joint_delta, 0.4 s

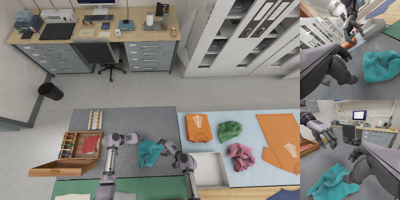R joints -30 -5 101 54 -47 -36, 240 -75 968, -7 60 -79, 97 23 8, 52, tips 15 13 125, 24 80 125, 5 81 126, -11 40 66, -27 37 59. L joints -12 -3 93 49 -79 -92, 297 92 966, 4 -24 -97, -13 96 -24, 57, tips 15 -11 124, 24 -83 125, 5 -83 125, -11 -40 66, -27 -38 60. Torso joints 775. Base. Camera 220 -2 1865, 41 -1 -91, -3 -100 0

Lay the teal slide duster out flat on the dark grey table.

R502486497488498497499t500500500i500500500r500500500l500500500 L500501500501500500501t500500500i500500500m500500500r500500500l500500500 B499494500
